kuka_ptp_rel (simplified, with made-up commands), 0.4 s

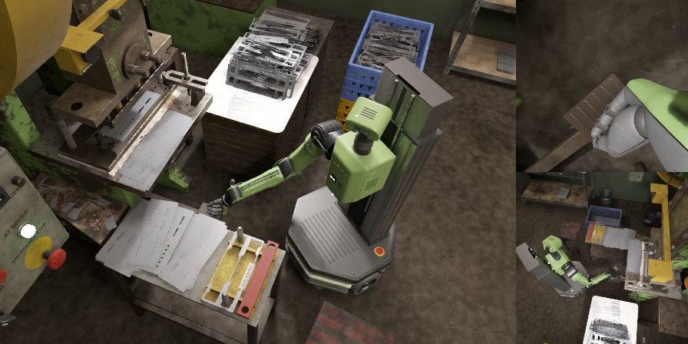R joints 8 20 66 -49 -139, 508 -440 209, 72 -59 -36, -28 23 -93, 0, tips 14 41 124, 22 51 125, 4 49 125, -13 51 122. Torso joints 245. Base. Camera 848 658 1978, -30 -53 -79, -88 48 1

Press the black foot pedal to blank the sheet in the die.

PTP_REL {A1 1.02, A2 -0.46, A3 -4.51, A4 3.96, A5 -1.53}
